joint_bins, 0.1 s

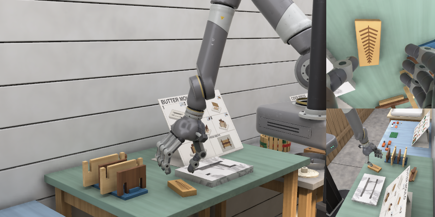R joints -20 33 19 137 65 -11 -107, 394 271 91, 20 19 -96, 14 97 22, 79, tips 0 -52 176, 30 50 178, 0 50 178, -30 50 178. Torso joints 891. Base. Camera -771 1083 533, 83 -53 -17, -54 -84 0

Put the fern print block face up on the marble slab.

122 130 121 126 103 136 149 134 128 128 128 128 128 128 128 128 128 128 128 128 128 128 128 128
